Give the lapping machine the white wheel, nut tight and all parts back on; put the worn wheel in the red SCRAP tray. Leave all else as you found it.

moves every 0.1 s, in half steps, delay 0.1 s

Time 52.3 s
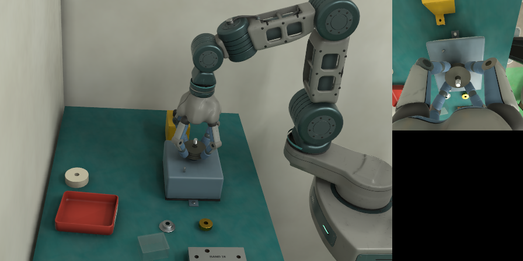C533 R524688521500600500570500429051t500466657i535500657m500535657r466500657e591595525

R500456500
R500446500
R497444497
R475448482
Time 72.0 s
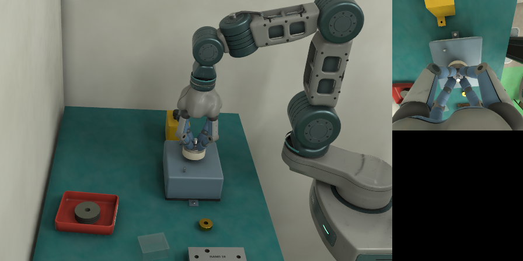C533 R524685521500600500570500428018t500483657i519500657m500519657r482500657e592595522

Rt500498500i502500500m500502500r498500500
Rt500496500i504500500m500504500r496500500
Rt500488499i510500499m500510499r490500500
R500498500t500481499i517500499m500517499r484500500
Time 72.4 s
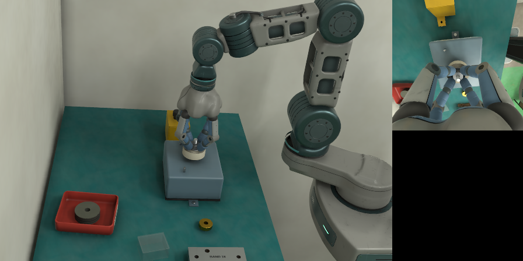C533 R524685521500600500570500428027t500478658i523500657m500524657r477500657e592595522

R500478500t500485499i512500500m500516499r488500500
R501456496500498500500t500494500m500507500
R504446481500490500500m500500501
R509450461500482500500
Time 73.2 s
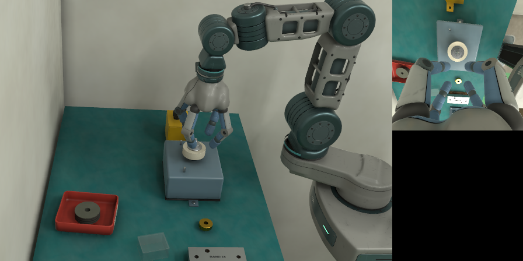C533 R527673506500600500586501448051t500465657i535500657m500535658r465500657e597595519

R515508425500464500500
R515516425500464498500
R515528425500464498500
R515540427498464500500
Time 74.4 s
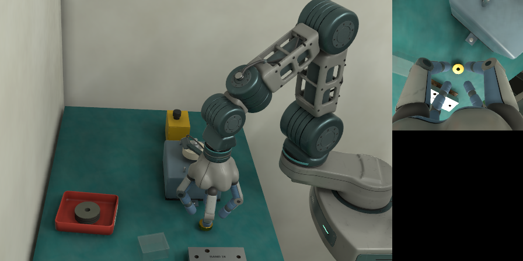C533 R533703478500600501600500494051t500465657i535500657m500535658r465500657e584596507

hold
hold
hold
R500518502t500504500i496500500m500494500r504500500
R500538502
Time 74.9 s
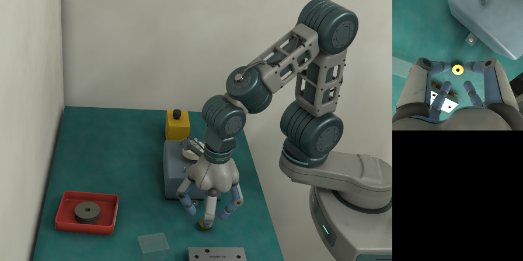C533 R533704478500600500600500494050t500465657i535500657m500535658r465500657e583596507

R500544502t500504500i495500500r504500500
R502536500t500504500i495500500m500494500r504500500
R502520500t500504500i495500500m500494500r504500500
Rt500504500i495500500r504500500
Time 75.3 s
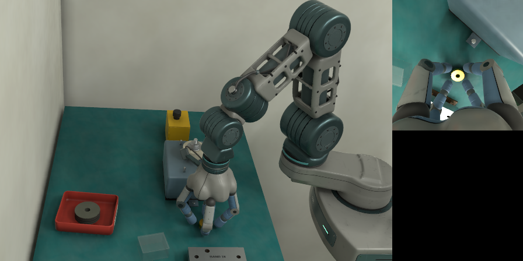C533 R533712478500600500600500494038t500471657i529500657m500527658r470500657e578597504

Rt500504500i495500500m500494500r504500500
Rt500504500i495500500m500499499r504500500
Rt500504500i495500500r504500500
Rt500499500i495500500r504500500
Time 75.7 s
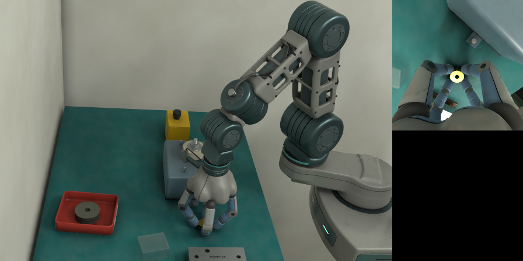C533 R533712478500600500600500494030t500475657i524500657m500524658r475500657e579597504

Rt500504498i493500497m500491497r506500497
R500498500t500513493i480500489m500477489r520500489
R500490500t500522488i468500479m500466480r532500480
R500474500t500523488i466500478m500465478r534500479
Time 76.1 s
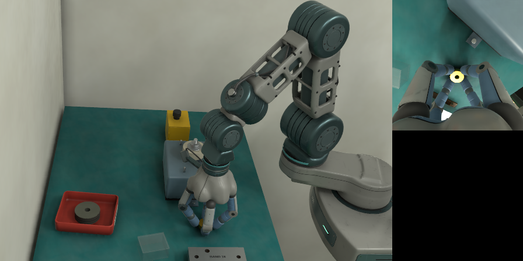C533 R533712478500600500600500494026t500477656i521500657m500522657r477500657e579597505

R500448500t500521489i467500478
R500426502
R499406504
R497396512
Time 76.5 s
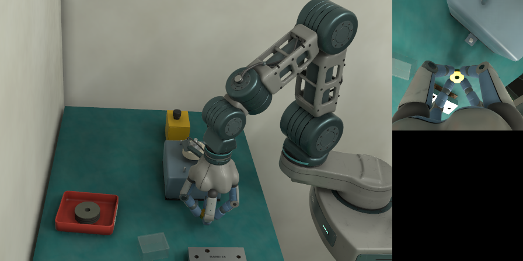C533 R533700478499600500600501494024t500478656i521500657m500521656r477500656e588595510

R493396531
R488406553
R485426576
R480446594
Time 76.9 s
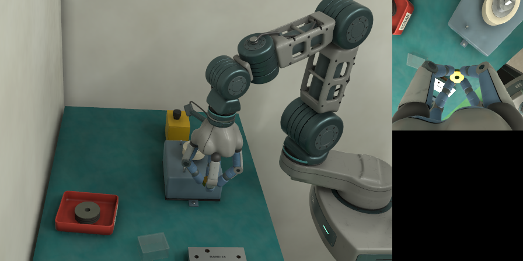C533 R531678488499600500600501494024t500478656i521500657m500521656r477500656e596595517

R478466606
R477482608
R478496604
R480504594
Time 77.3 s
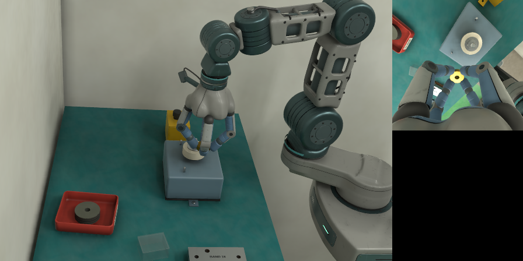C533 R527673508500600500600500494024t500478656i521500657m500521656r477500656e597595523

R486512569
R493518541
R496514518
hold
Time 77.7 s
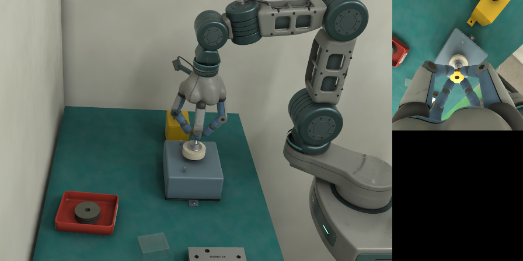C533 R525676521500600500600500494024t500478656i521500657m500521656r477500656e595595525

R500500500500500500500
Rm500465477
hold
R500504500
R502514500
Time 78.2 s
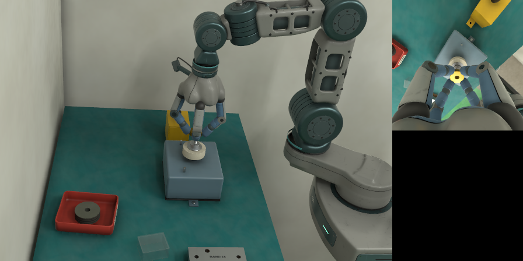C533 R524676521500600500600500494024t500478656i521500657m500521656r477500656e595595525

R502522500
R500522500
R500516500
hold
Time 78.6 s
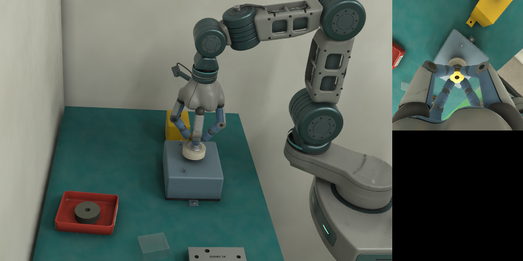C533 R525681521500600500600500494024t500478656i521500656m500521656r477500656e594595526

hold
R498500500500546500500t500524487i463500474m500461472r537500475
R498500500500590500500t500526484i460500470m500458467r540500471
R498500500500612500500t500527484i460500469m500457466r541500470
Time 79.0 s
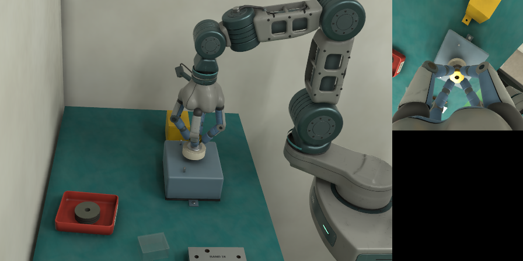C533 R525681521501600500593499464024t500478656i520500656m500521656r477500656e594595524

R498500500502614502500i459500469
R498500500502614502500
R498500500500614500500
R496500499500614500500
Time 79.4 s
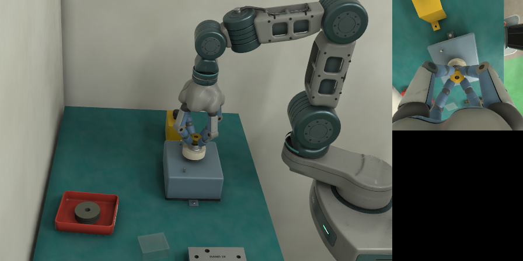C533 R525681521500600500538500408024t500478656i520500656m500521656r477500656e594595520

R496500499500614500500
R496500499502614500500
R496500501502614500500
R496500501500614500500
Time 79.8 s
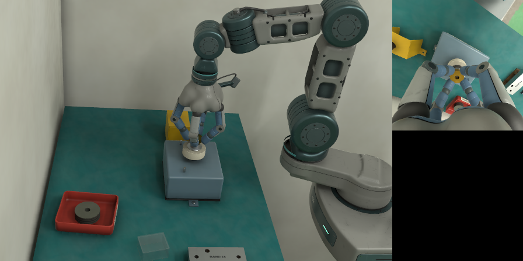C533 R525681521500600500459500409024t500478656i520500656m500521656r477500656e594595515

R498500502500614500500
R498500502500614500500
R498500502502614500500
R498500502502614500500
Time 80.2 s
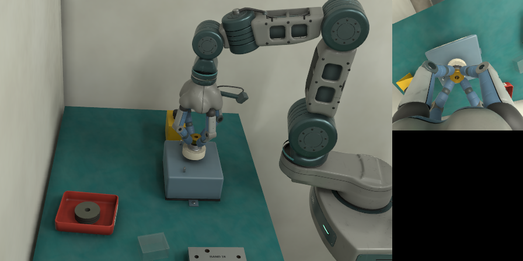C533 R525681521500600500406500467024t500478656i520500656m500521656r477500656e593595510

R498500502500614500500
R498500502500614500500
R498500502500612500500
R498500502500612500500
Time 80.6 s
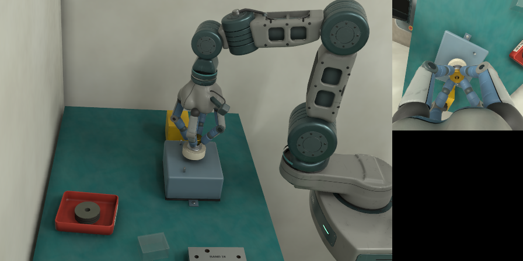C533 R524681521500600500411500546024t500478656i520500656m500521656r477500656e592595505

R500500502500612500500
R500500502500612500500
R500500502500612500500
R500500502500612500500
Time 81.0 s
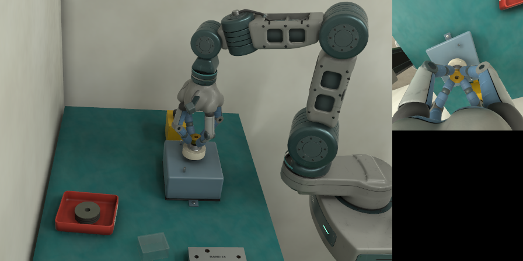C533 R524681521500600500472500596024t500478656i520500656m500521656r477500656e591595501

R500500500500612500500
R500500500500612500500
R500500500500612500500i460499469m500456465r541499470
R500500500500612500500
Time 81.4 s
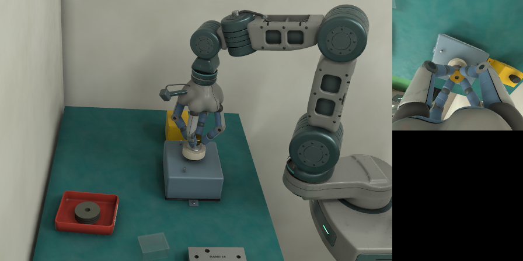C533 R525681521500600500550500586024t500478656i520500656m500521656r477500656e589595497

R500500500500612500500
R498500500500612500500
R498500500500612500500
R498500498500612500500
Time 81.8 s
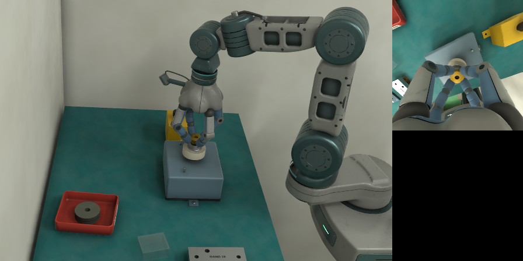C533 R525681521500600500597500523024t500478656i520500656m500521656r477500656e588595494

R498500498500604500500
R498500500502566502500
R498500500502526502500
hold
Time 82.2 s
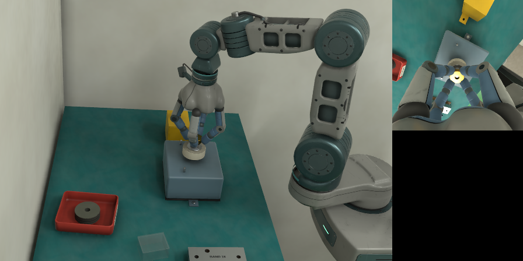C533 R525681521500600500596500473024t500478656i520500656m500521656r477500656e588595492

hold
R498500500500498500500t500520489i468499479m500465475r533499479
Rt500507497i488500495m500487494r512500495
Rt500499500i501500500m500501500r499500500
Rt500497500i503500500m500503500r497500500
R498502500t500495500i504500500m500504500r495500500
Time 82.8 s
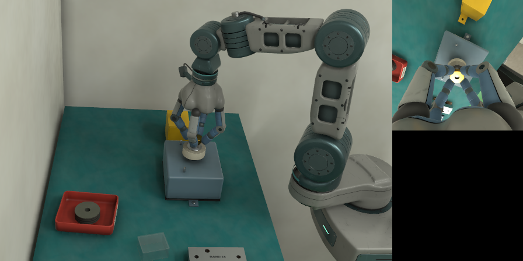C533 R525681521500600500596500473028t500476656i522500657m500523657r476500657e588595492

R498502500500492500500
R498500500500454500500t500499500r498500500
R498500500500414500500
R500500500500394500500
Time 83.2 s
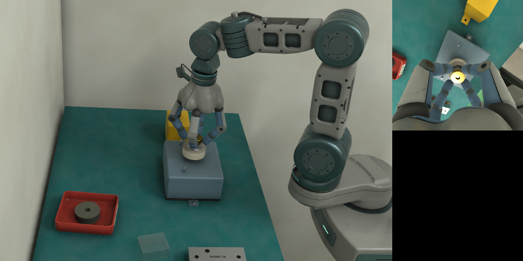C533 R524681521500600500600500494035t500473656i525500657m500526657r472500657e588595493

R500500500500390500500
R500500500498388500500t500499500i503500500m500502500
R500500500498388500500
R500500502500388500500i503500500m500503500r499500500
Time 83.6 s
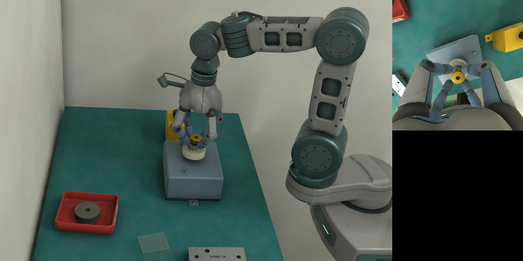C533 R524681521500600500574500568035t500473656i527500657m500527657r472500657e589595496

R500498500500390500500t500498501i503500500r498500500
R500500500500390500500t500498501m500502500
R500500500500388500500t500497501
R500500500500388500500t500498501m500502501r499500501
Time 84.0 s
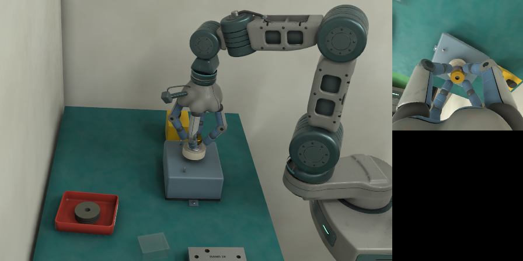C533 R524681521500600500502500600040t500471657i530500657m500529657r470500657e590595499

R500500500500388500500
R500500500498390500500i501500500
R502498500498390500500
R500498502500390500500
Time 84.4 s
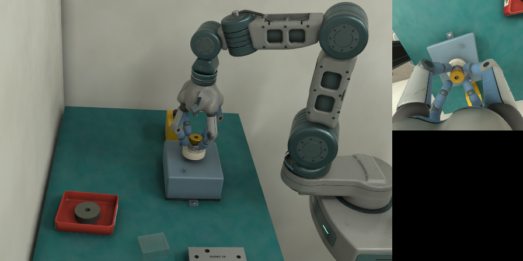C533 R524681521500600500429500571043t500469657i531500657m500531658r469500658e591595503

R500500500500388500500
R500502500500388500500
R500500500500388500500
R500500500500390500500
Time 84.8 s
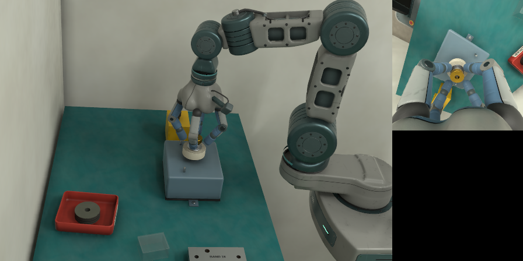C533 R524681521500600500400500497043t500469657i531500657m500531658r469500658e592595508

R500500500500390500500
R500500500500390500500
R502498500500388500500
R500500500500388500500
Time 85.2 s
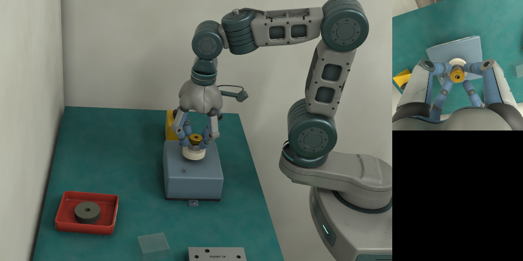C533 R524681521500600500432500426043t500469657i531500657m500531658r469500658e593595513

R500500502500390500500
R500500502500390500500
R500498500500388500500
R500498500500388500500
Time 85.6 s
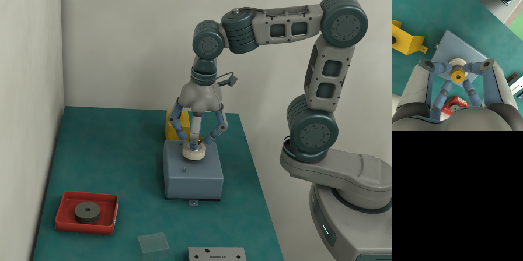C533 R524681521500600500507500400043t500469657i531500657m500531658r469500658e594595518

R500500500500390500500
R500500500500390500500
R500500500500388500500
R500500500500388500500
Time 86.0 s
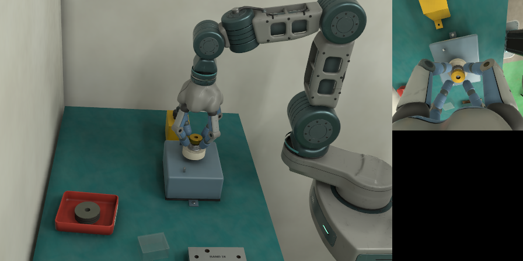C533 R524681521500600500577500436043t500469657i531500657m500531658r469500658e593595523

R500500500498396500500
R500500500498434500500
R500500500500474500500
hold
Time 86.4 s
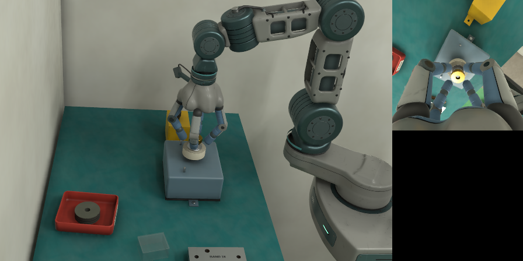C533 R524681521500600500600500490043t500469657i531500657m500531658r469500658e593595525

hold
hold
Rt500505500i496500500m500494500r506500500
hold
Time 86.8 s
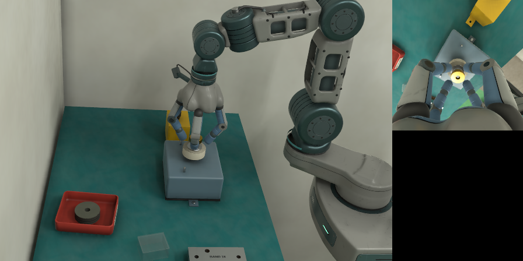C533 R524681521500600500600500491041t500470657i531500657m500530658r470500658e593595525

Rt500505500i496500500m500494500r506500500
Rt500505500i496500500m500494500r506500500
Rt500505500i496500500m500497500r506500500
Rt500505500i496500500m500499499r501500499
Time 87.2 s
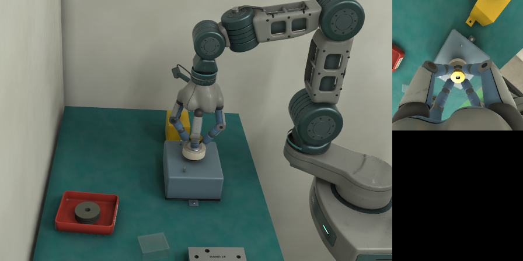C533 R524681521500600500600500491029t500477658i525500657m500525658r476500659e593595525

Rt500500499i496500500m500500499r500500499
Rt500506497i493500497m500489495r511500495
Rt500517492i477500488m500472486r529500486
R500500500500508500500t500523487i468500480m500463478r537500477
R502498500500544500500t500522488r536500478
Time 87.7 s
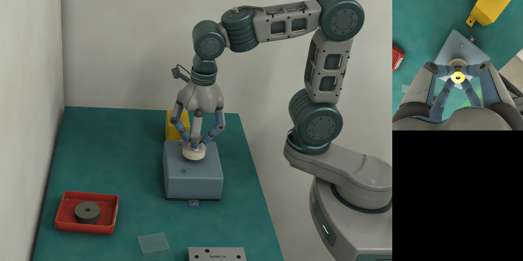C533 R524681521500600500599500489026t500479657i523500657m500524657r478500657e593595525

R502498500500586500500r534500479
R502498500500608500500t500522488i467500479m500462477r536500477
R502498500500612500500t500525485i463500475m500459472r540500472
R502498498502612500500t500527483i460500471m500455468r543500468
